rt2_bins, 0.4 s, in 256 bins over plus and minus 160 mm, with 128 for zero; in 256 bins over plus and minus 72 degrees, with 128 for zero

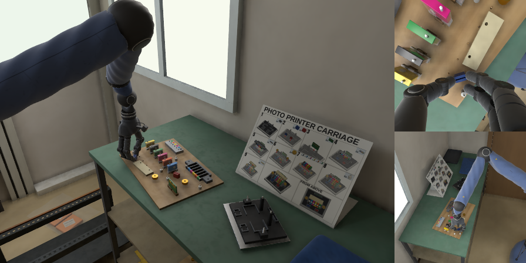R 424 -806 36, -2 2 -100, -58 81 3, 18, tips 0 -21 176, 15 20 178, -15 19 178. Base. Camera -692 -567 736, 79 -39 -47, -45 -89 -1

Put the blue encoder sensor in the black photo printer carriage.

0 128 128 128 128 128 128 255 128 141 123 128 115 122 128 117 124 128 128 128
